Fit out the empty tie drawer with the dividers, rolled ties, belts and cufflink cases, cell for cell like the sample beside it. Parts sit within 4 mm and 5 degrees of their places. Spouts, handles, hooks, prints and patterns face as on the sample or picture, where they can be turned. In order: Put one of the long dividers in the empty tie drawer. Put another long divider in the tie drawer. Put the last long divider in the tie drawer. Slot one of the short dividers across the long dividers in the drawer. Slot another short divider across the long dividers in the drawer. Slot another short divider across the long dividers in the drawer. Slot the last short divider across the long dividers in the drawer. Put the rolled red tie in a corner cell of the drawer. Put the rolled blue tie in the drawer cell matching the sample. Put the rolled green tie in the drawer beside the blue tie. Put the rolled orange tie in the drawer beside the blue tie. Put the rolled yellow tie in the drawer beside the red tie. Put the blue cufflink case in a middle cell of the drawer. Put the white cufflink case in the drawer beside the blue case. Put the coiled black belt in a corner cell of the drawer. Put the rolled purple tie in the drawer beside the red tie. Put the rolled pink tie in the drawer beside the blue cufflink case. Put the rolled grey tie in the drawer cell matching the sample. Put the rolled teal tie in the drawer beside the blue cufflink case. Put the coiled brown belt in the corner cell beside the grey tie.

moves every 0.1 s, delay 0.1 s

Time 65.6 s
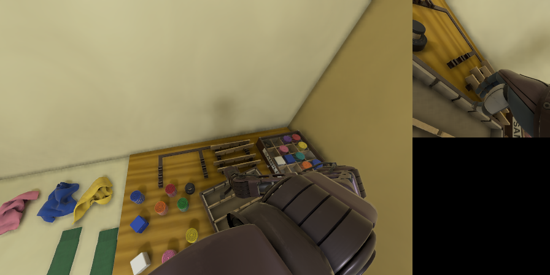C552 R528662319517598507469499595016t513525604i519553605m505553605r492534555l482533550e590593284

R501489533497503504500e495516480
R507488530497503505500e496514480
R513488527498503505500e496512480
R517487523499503505500e496511480
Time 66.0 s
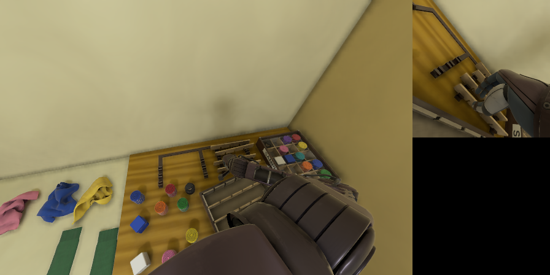C552 R528657332512599500472503596016t513525604i519553605m505553605r492534555l482533550e587601276

R520488520500502505500e497509480
R521490516500502505500e498507483
R521491513501503504500e498506485
R519492509501503503500e498505487
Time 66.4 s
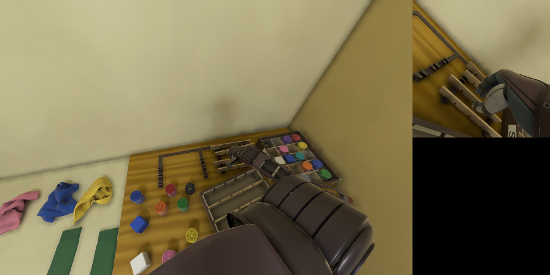C552 R535652340505600498475503597016t513525604i519553605m505553605r492534555l482533550e586605269

R516494507501502503500e498504489
R512496505501501502500e499502492
R507498503501501501500e500500496
hold
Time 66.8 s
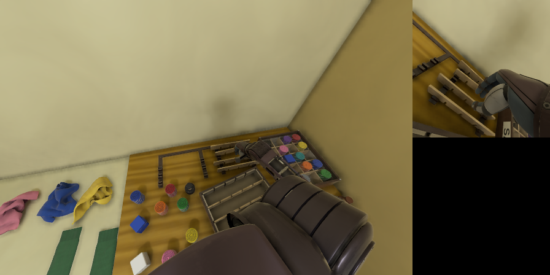C552 R542650343500600499478501597016t513525604i519553605m505553605r492534555l482533550e584607264

hold
hold
R498507499t500498500i500502500m500502500
R499514499
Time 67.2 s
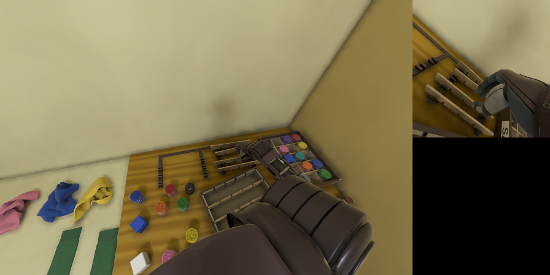C552 R543649343500600500478500598016t513525604i519553605m505553605r492534555l482533550e584607264

R499524500
R499531501
R499535500
R499535500
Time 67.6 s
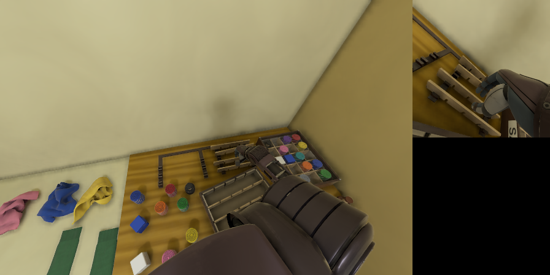C552 R542659343500600500478500598019t512523604i520555605m505555605r492534555l482533550e582609263

R498528500
R499520500
R499511500
hold
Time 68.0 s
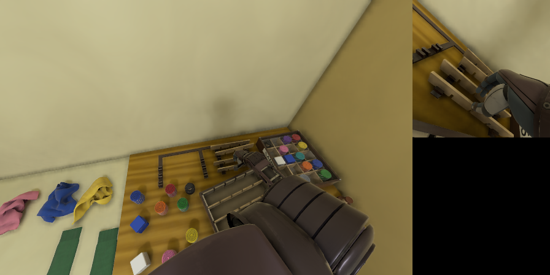C552 R542669343500600500478500598019t512523604i520555605m505555605r492534555l482533550e578612262

hold
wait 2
R499507499
R499513499
R498520499
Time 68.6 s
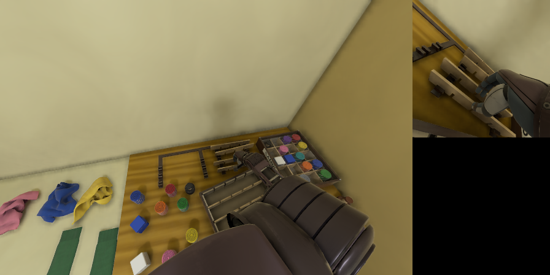C552 R543670343500600500478500598019t512523604i520555605m505555605r492534555l482533550e578613262

R498522500501499499500t500505500i500495500m500496500
R499519500
R499514500t500505500i500495500m500496500
R499508500t500504500i500494500m500496500
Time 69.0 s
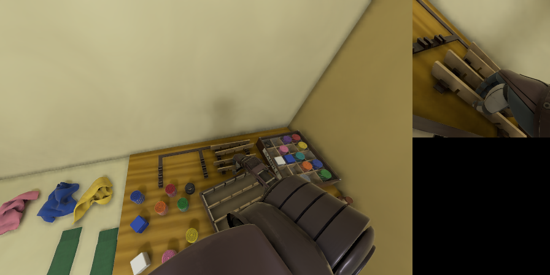C552 R542678343501600501478500597012t513527604i520551605m505552605r492534555l482533550e575615262

Rt500504500i500495500m500496500
Rt500504500i500494500m500496500
Rm500495500
Rt500499500i500499499m500495500
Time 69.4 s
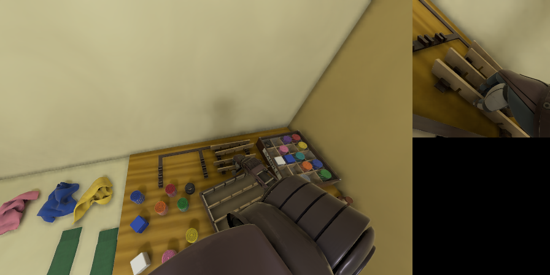C552 R542679343501600501478499597004t513530605i520546606m505547605r492534555l482533550e574615262

Rt500502499i500498499m500499500
Rt501509497i499495498m500499498l500500499
R499498500t501515495i499492498m500497498r500500498l500500498
R499491500t502518494i498490497m499494497l501500498
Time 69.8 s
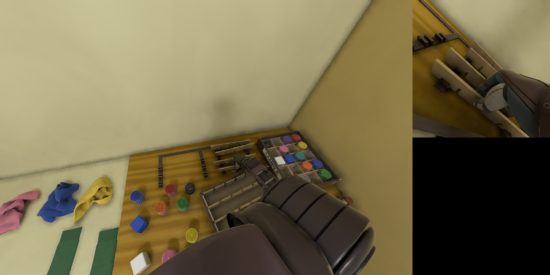C552 R542679343501600501478500597002t513531605i520545606m505546605r492534555l482533550e574615262

R499480500t501516494r500500497l501500498
R499469499l501500498
R501464496499498500500m500494497r500500498
R503466491500495500500t503516494m500493496r500500498l500500498
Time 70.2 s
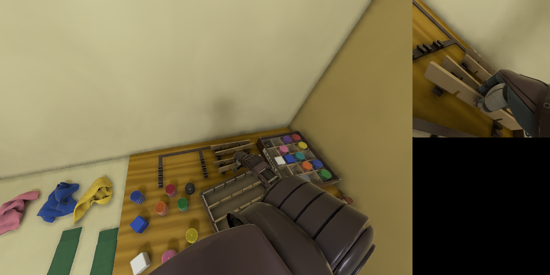C552 R542670343501600501478499597001t512532604i521544606m505546605r492533552l483533547e577614262

R507475483500490500500
R510487475500484500500r500500498l500500498
R512496468500479500500
R512500462500475500500
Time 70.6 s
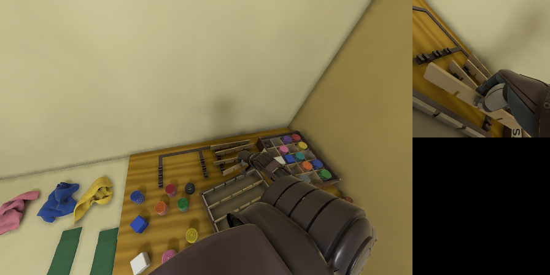C552 R546661336501600501462500593001t512532604i521544606m505546605r492533550l482533545e587605259

R511501458499472500500r500501498l500501499
R507502457499471500500
R503502458499471500500
R498502459500471500500
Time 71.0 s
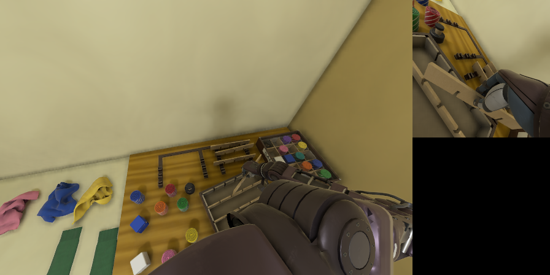C552 R549661320501600501431500572001t512532604i521544606m505546605r492534548l482534544e600585259

R495502461500472500500m499492496r500501499l500501499e510464522
R492502465499474500500e504486502
R490502467499475500500e502498491
R485501465500473500500e501498496
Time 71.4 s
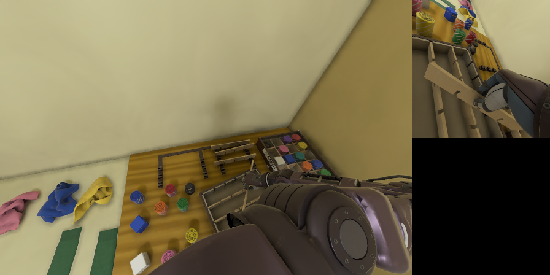C552 R548662304501600500409500542001t512532604i521544606m504546605r492535547l482535543e605573265

R481501464500471500500t504516494i496491496r499501500e500499502
R477501465500470500500e499499510
R473502466499470500500e497504515
R470502466499471500500
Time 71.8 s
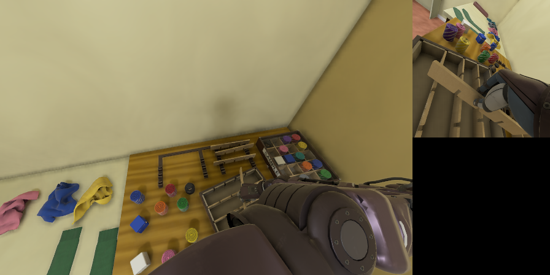C552 R541662291500600501400500505001t512532604i519545606m504546605r491536547l482535543e605574265

R469501467499472500500
R471501472500476500500
R474501478500480500500
R480501484500485500500
